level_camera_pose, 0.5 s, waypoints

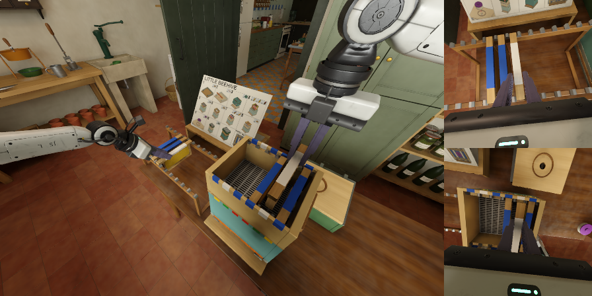R 185 266 246, 0 100 -1, 76 0 -64, 19. L -245 472 446, 37 82 45, 77 0 -64, 25. Base. Camera 649, 0 69 72, 100 0 0
R546567312500600499576500436019 L439618361537582545577500436025 B500500500

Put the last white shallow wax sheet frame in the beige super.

R546581312497600496576500436000 L439621361537582544577500436000
